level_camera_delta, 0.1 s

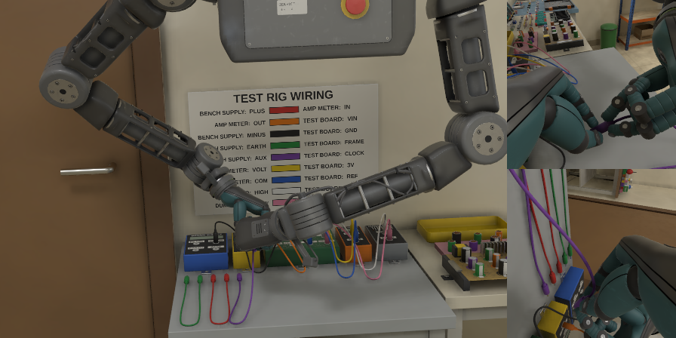R -20 505 1429, -3 50 87, -100 1 -3, 0, tips 15 37 125, 16 57 126, 6 44 74, -10 40 66. L -20 512 1459, 2 87 -50, -100 0 -4, 0, tips 14 -36 125, 16 -57 126, 7 -45 62, -10 -42 56. Base. Camera 610, -1 23 97, 100 4 0

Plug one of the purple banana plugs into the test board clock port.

R500500500500500500501t500505497i500493497m500500499r500500498 L500500500500500500501t501489497i502511496m500500500r500500500 B500500500
